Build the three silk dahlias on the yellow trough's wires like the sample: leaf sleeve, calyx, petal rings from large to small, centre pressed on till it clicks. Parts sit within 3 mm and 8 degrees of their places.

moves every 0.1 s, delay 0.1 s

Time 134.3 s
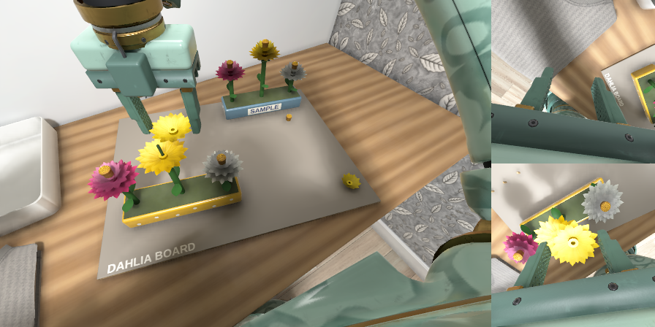C553 R464554302500600500600500500063e536502318 L396551244500600500548499588052e367525185 E476554

R488505495
hold
R500500500
hold
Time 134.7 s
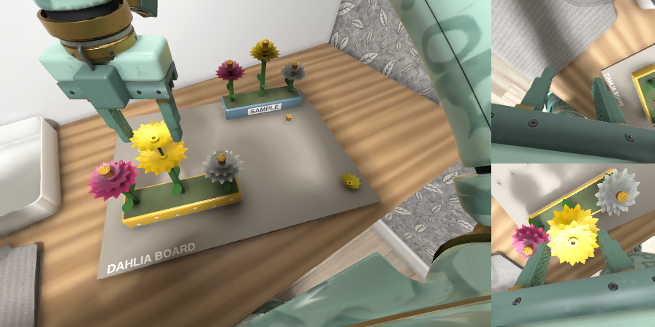C553 R461556301499600500600501500063e532503318 L396551244500600500548499588052e367525185 E476554

hold
R501502500
R501504500
R501506500
R500508500
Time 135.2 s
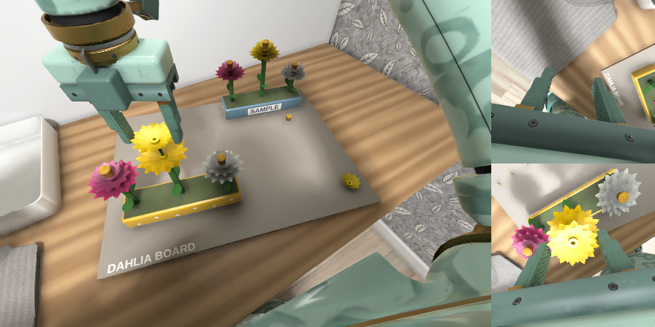C553 R461558301499600500600501500063e532504318 L396551244501600500548499588052e367525185 E476554

R500513500
R500516500
R501512500
R501506500
